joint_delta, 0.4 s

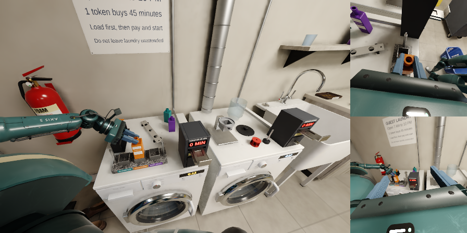R joints 12 56 62 142 -54 74 4, 250 -241 536, 59 80 -7, 81 -59 6, 110. L joints 62 98 -84 108 -39 43 -79, 393 376 187, 42 -64 -65, -84 -55 0, 23. Torso joints 498. Base. Head 25 34. Camera 109 37 592, 75 35 -56, 42 -91 0

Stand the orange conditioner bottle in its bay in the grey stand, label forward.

R500500501500500501500500 L497505494502508501484489 B500500500 E499500
